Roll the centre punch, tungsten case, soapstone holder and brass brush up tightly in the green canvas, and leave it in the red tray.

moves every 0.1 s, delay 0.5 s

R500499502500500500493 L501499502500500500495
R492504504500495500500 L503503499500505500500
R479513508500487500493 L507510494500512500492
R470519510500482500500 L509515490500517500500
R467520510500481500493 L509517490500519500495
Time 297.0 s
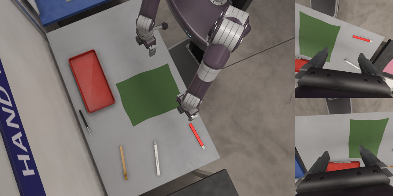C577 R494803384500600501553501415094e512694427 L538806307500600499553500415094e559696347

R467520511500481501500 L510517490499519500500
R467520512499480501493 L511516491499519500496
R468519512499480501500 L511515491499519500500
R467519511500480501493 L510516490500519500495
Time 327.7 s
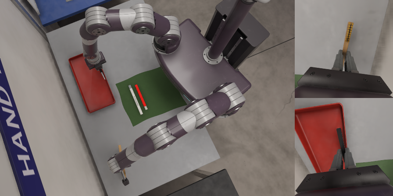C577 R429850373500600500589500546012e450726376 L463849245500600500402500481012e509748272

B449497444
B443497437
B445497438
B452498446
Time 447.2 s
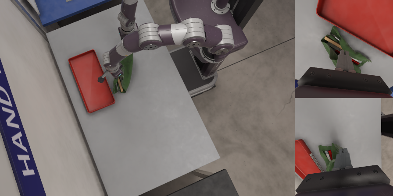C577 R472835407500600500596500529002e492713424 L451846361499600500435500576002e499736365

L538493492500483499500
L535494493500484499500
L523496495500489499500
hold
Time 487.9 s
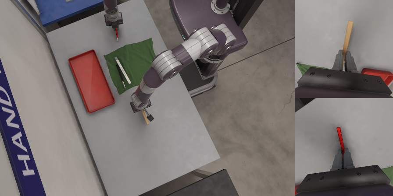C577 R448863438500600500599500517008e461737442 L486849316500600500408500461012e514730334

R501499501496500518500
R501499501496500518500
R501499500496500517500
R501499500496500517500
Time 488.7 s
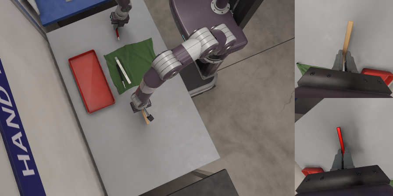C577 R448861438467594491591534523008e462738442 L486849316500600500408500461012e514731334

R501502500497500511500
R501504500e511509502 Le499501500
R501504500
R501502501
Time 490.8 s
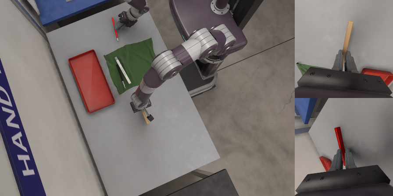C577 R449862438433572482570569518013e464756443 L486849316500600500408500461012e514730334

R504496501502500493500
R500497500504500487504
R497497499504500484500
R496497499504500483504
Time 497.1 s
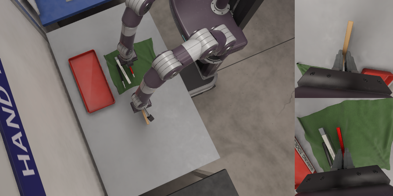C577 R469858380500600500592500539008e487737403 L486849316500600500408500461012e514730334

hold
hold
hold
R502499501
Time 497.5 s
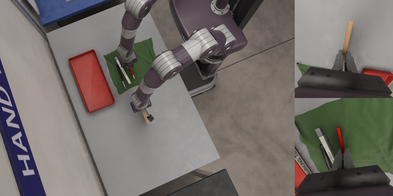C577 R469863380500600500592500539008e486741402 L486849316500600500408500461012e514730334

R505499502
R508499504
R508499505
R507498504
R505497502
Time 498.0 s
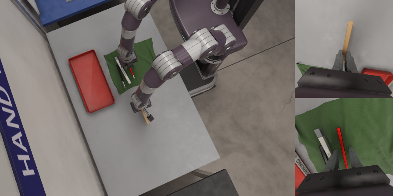C577 R468863380500600500592500539034e486742402 L486849316500600500408500461012e514730334

R505497502
R505497503
R505497503
R505497503
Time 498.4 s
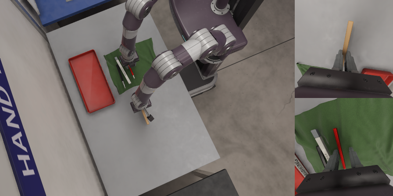C577 R471863381500600500592500539034e487741402 L486849316500600500408500461012e514730334

R505497503
R503495502
R501493501
R496489499
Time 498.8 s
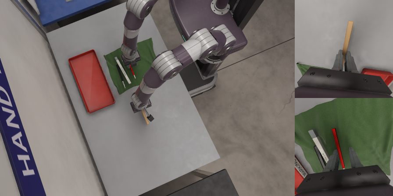C577 R473862382500600500592501539034e488739401 L486849316500600500408500461012e514730334

R492485498
R493488499
R497495500
hold
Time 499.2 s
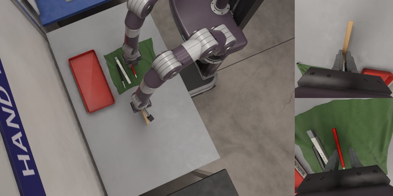C577 R474862383500600500592500539034e489738401 L486849316500600500408500461012e514730334

hold
R501506500500500500492
R501512499
R501513499
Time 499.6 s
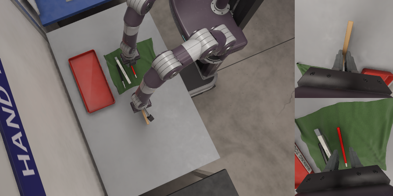C577 R472857382500600500592500539034e489735403 L486849316500600500408500461012e514730334

R501510501
R500506501
R501503502
R501501501
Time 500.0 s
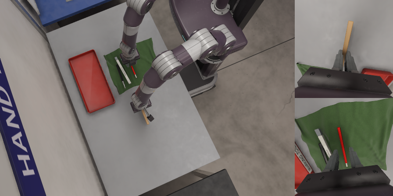C577 R472858382500600500592500539026e489736403 L486849316500600500408500461012e514730334

hold
hold
R500499501500500501474
hold
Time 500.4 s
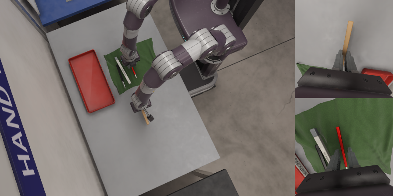C577 R472862381500600500592500539026e488740401 L486849316500600500408500461012e514730334

hold
hold
hold
hold
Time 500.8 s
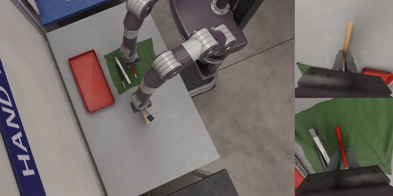C577 R472863381500600500592500539026e488740401 L486849316500600500408500461012e514730334

hold
hold
R500499502
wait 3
R501496503499496500500
R501493506500492500500
R501493509500488500500
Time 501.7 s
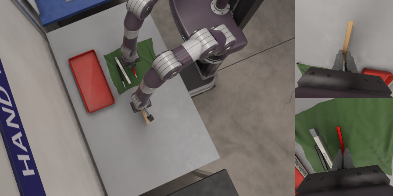C577 R472863381499600500592501539008e488740401 L486849316500600500408500461012e514730334

R502496510500484500500
R502497511500482500500
R501497511501483500500
R501496511501483500500
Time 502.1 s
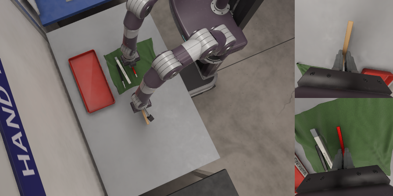C577 R472862382499600499591501542008e488740402 L486849316500600500408500461012e514730334

R501497510499483501500
R501499507495489505500
R501500503490496509500
R501500501488500511500
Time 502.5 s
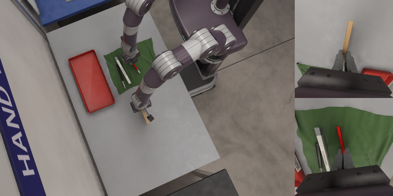C577 R472861385499600499580501559008e487737403 L486849316500600500408500461012e514730334

R501500501487501512500
R500500501487500512500
R500500501487500512500e497509498 Le501501500
R501500501487500511500
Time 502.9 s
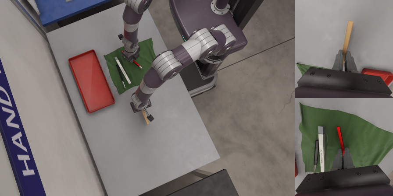C577 R472860389495600495565507575008e487735405 L486849316500600500408500461012e514730334

R501499501486500511500
R501499501486500512500
R501499501487500512500
R501499501487500512500
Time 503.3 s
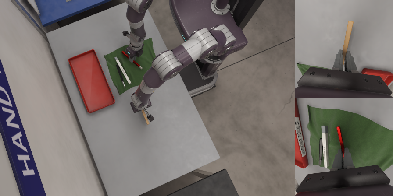C577 R472860389479595477562531572008e488736406 L486849316500600500408500461012e514730334

R500499501487500512500
R501498502486500512500
R501498502487500511500
R501501501492500507500
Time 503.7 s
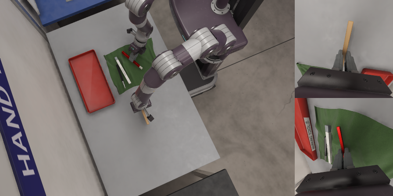C577 R472860389467586462557551565008e487742405 L486849316500600500408500461012e514731334

R501505501
R501505501499500501500
R500503501
R500501501
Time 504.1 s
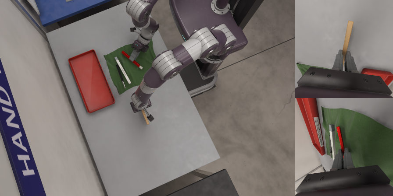C577 R473860389452569445545573552008e487753405 L486849316500600500408500461012e514731334

hold
hold
R501500501
hold
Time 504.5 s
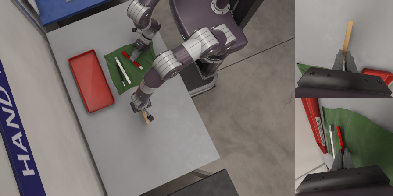C577 R473861389449564442542577548008e487760405 L486849316500600500408500461012e514731334

hold
R501500501500500500510
R500500501500500500505
R501501501
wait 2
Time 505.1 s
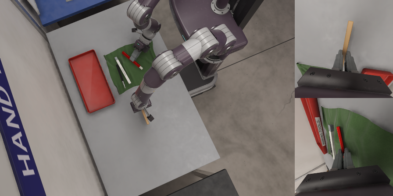C577 R473862389449564442542577548008e487761405 L486849316500600500408500461012e514731334

hold
hold
hold
R502498502502500498500
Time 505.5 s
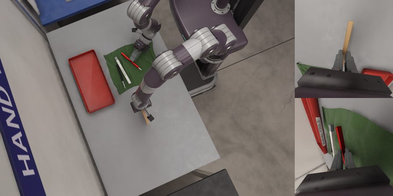C577 R473862389449563442541577548012e487760405 L486849316500600500408500461012e514731334

R503495503504500496503
R501495502508500493500
R500497500512500490500
R499497499514500488503
R499498499514500487505
R498498499515500486500
R499497499515500486500
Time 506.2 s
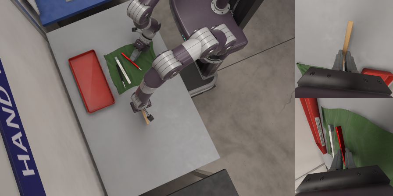C577 R473861389450565443543576549013e487758405 L486849316500600500408500461012e514731334

R499496499515500487500
R499496499515500487504
R499497500515500487500
R500497500515500487500
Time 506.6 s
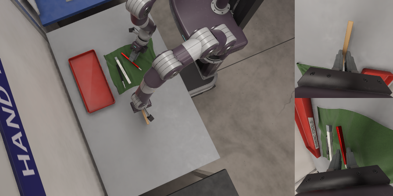C577 R473860389460580455552560560020e487745405 L486849316500600500408500461012e514731334

R500496500515500487500
R500496500513500487500
R499497501509500492500
R500498500504500497503
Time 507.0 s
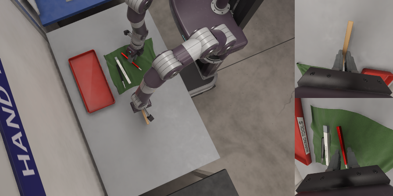C577 R472860388477594473561535571024e487736406 L486849316500600500408500461012e514731334

hold
hold
hold
hold
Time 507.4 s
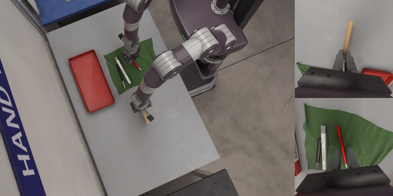C577 R472858388495600494565508575024e486734405 L486849316500600500408500461012e514731334

R498504503499500500491
R495508504
R496508504
R499505502
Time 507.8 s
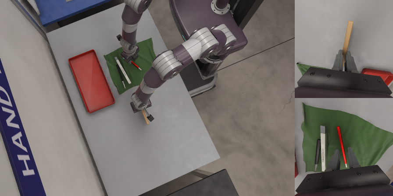C577 R472858388500600500566500575027e486734405 L486849316500600500408500461012e514731334

R501503501
hold
R500500501
R500500501500500500482
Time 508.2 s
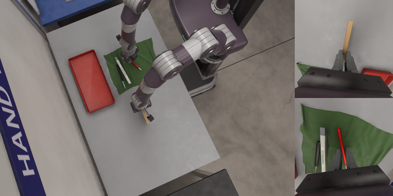C577 R470860389500600499566501575018e485736405 L486849316500600500408500461012e514731334

hold
hold
hold
hold
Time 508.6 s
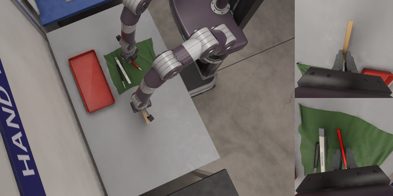C577 R470862389500600499566501575018e485738405 L486849316500600500408500461012e514731334

hold
R501497501
R501496501499500501500
R501497501495500505500
R501499502491500509500
R501500503488500511500e504499506 Le498501500
R501499502487500511500
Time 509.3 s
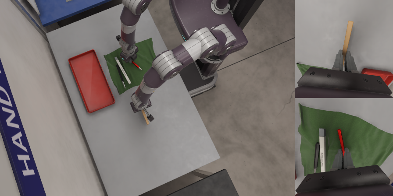C577 R470862389500600499566501575008e485738405 L486849316500600500408500461012e514731334

R502499502487500511500
R502499501487500511500
R502500502487500512500
R502499502487500512500
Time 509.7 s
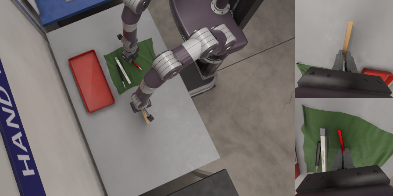C577 R470861389495600495566507575008e485736405 L486849316500600500408500461012e514731334

R502499503487500511500
R501499502487500511500
R501498502487500512500
R502498502488500511500
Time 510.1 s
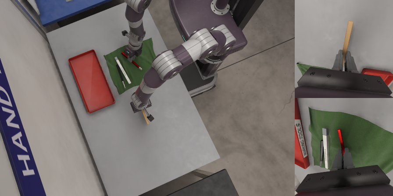C577 R471861389478594475562533571008e486738407 L486849316500600500408500461012e514730334

R502500502492500507500
R501502502
R500503501
R501502501
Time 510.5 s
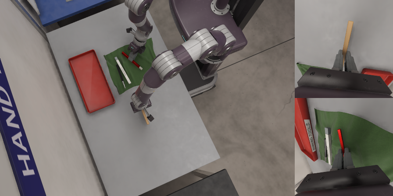C577 R471861390464584458555555563008e486744407 L486849316500600500408500461012e514730334

hold
hold
hold
R500500501
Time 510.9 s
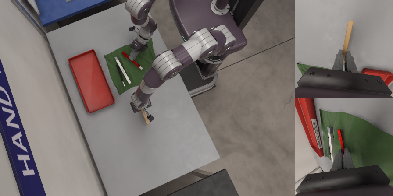C577 R472861390456574449549567556008e486752407 L486849316500600500408500461012e514730334

R500501501
hold
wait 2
R500499501500500500500
hold
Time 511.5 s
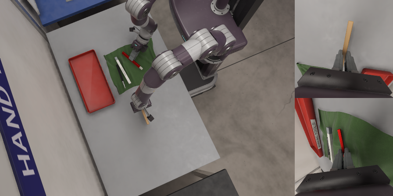C577 R472862390456574449549567556008e486752407 L486849316500600500408500461012e514730334

hold
hold
R501499501500500500510
R501500501500500500505
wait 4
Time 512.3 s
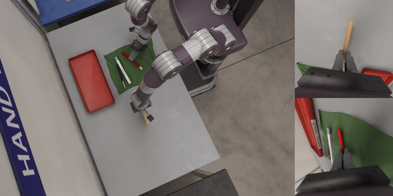C577 R471862390456574449549568556008e486753408 L486849316500600500408500461012e514731334

R501499501
hold
R502499502
hold
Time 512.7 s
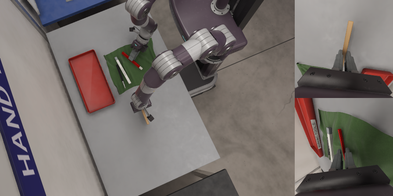C577 R472862390456574449549568556013e486753407 L486849316500600500408500461012e514731334

R502499503
R503499503
R504499505
R505498506
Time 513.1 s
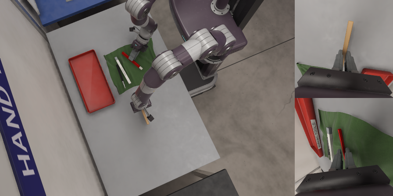C577 R472862390456574449549567556013e486752407 L486849316500600500408500461012e514731334

R505495506503500497500
R503492504507500494505
R500494500510500491500
R499497498512500489504
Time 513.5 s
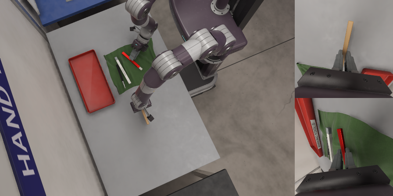C577 R472862391456574449549567556013e486753408 L486849316500600500408500461012e514730334

R498498498514500488500
R498498499514500488504
R499498499514500488500
R499498499514500487504
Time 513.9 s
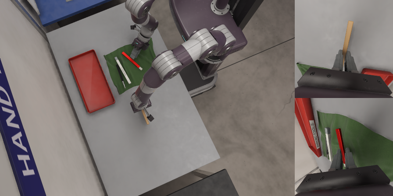C577 R474860393459578453551563559018e486749408 L486849316500600500408500461012e514730334

R499497498514500487500
R498497498514500488504
R498497499514500488500
R499496499513500489500
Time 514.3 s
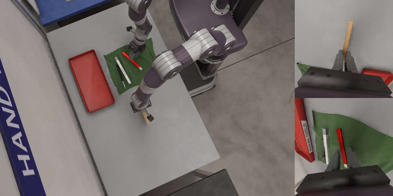C577 R473860392470589466559545567026e487738408 L486849316500600500408500461012e514731334

R500497500508500493500
hold
hold
hold
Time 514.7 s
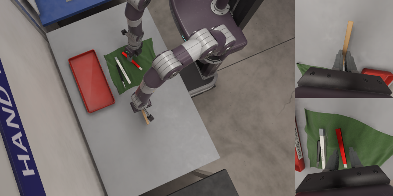C577 R473859391489599487565517574034e487734407 L486849316500600500408500461012e514730334

R501506499500501500494
R501512496500502500500
R500513497
R500510499
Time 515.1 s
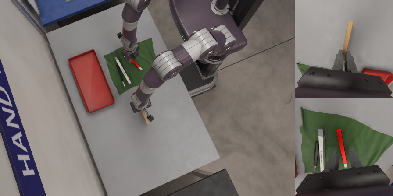C577 R472858391499600500566501575034e486734406 L486849316500600500408500461012e514730334

R500507501
R501505501
R501503501
R501502501
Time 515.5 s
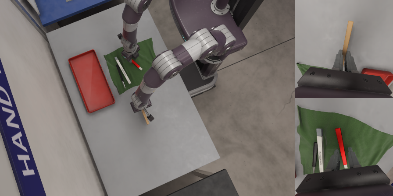C577 R472861390499600500567501574028e486737405 L486849316500600500408500461012e514730334

R503501502
R505501503
R506501503
R506501503
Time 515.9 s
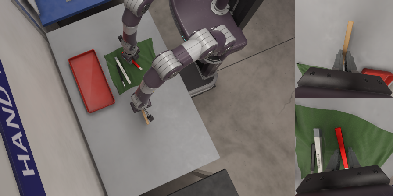C577 R472864389499600500567501574028e486740404 L486849316500600500408500461012e514730334

R504499503
R502498502
R501497501
hold
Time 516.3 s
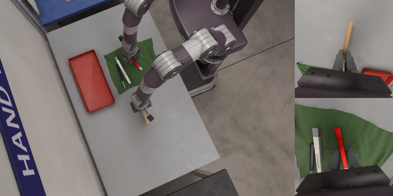C577 R473865389499600500567501574028e486740404 L486849316500600500408500461012e514730334

hold
R501500501500500500472
hold
hold
